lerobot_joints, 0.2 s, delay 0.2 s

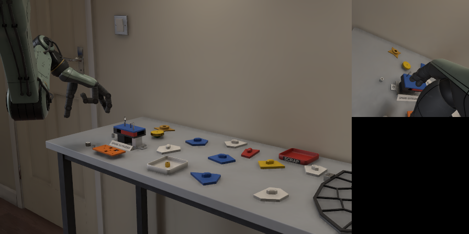R joints -53 25 89 -42 -104 68, 535 372 129, 6 -4 -100, 87 -49 7, 115, tips 20 -13 148, 31 125 149, 8 125 150, -13 48 80. Torso joints 680. Camera -401 -961 499, 70 68 -24, 69 -72 -1
{"j1.pos": -52.6, "j2.pos": 25.3, "j3.pos": 89.1, "j4.pos": -42.0, "j5.pos": -103.5, "j6.pos": 68.0, "grip.pos": 100, "thumb_x.pos": 19.6, "thumb_y.pos": -12.6, "thumb_z.pos": 147.6, "index_x.pos": 30.6, "index_y.pos": 125.2, "index_z.pos": 149.2, "middle_x.pos": 8.3, "middle_y.pos": 124.6, "middle_z.pos": 149.8, "ring_x.pos": -13.3, "ring_y.pos": 48.4, "ring_z.pos": 79.8, "t1.pos": 680.3}

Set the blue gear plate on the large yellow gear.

{"j1.pos": -50.4, "j2.pos": 24.9, "j3.pos": 91.9, "j4.pos": -40.7, "j5.pos": -102.6, "j6.pos": 62.8, "grip.pos": 86, "thumb_x.pos": 19.5, "thumb_y.pos": 0.1, "thumb_z.pos": 148.8, "index_x.pos": 30.7, "index_y.pos": 115.9, "index_z.pos": 150.3, "middle_x.pos": 8.5, "middle_y.pos": 115.7, "middle_z.pos": 149.8, "ring_x.pos": -13.3, "ring_y.pos": 48.3, "ring_z.pos": 79.2, "t1.pos": 680.2}
